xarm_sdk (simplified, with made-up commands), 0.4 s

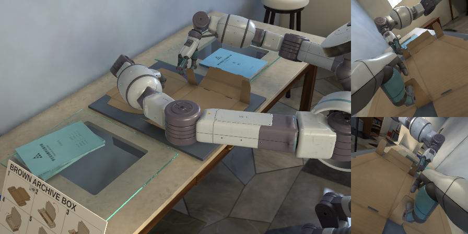R 917 -118 99, 0 16 -99, 0 99 16, 22, tips 24 29 133, 25 89 136, 9 55 93. L 920 114 99, 1 -15 -99, 1 99 -15, 22, tips 24 -29 133, 25 -89 136, 8 -54 93. Base. Camera -128 1264 1102, 51 -63 -59, -79 -61 -4
right.set_servo_cartesian([917.5, -117.5, 99.4, 171.1, 0.1, 179.7])
right.set_gripper_position(156)
right.move_thumb(24.4, 29.4, 132.5)
right.move_index(25.1, 88.5, 135.5)
right.move_middle(8.7, 54.8, 93.5)
left.set_servo_cartesian([920.2, 114.4, 99.3, -171.2, 0.4, 179.6])
left.set_gripper_position(159)
left.move_thumb(24.0, -29.0, 132.7)
left.move_index(24.7, -89.1, 135.6)
left.move_middle(8.4, -54.2, 93.3)
base.move(0.0, 0.0, 0.0)

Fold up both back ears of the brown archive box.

right.set_servo_cartesian([918.0, -77.0, 46.7, 166.6, 0.4, 179.8])
right.set_gripper_position(161)
right.move_thumb(24.5, 28.4, 133.4)
right.move_index(25.0, 88.9, 134.9)
right.move_middle(8.7, 54.7, 94.3)
left.set_servo_cartesian([920.1, 74.3, 45.3, -166.7, 0.7, 179.6])
left.set_gripper_position(166)
left.move_thumb(24.2, -28.1, 132.7)
left.move_index(24.2, -89.2, 135.8)
left.move_middle(9.2, -54.1, 92.9)
base.move(0.0, 0.1, 0.0)
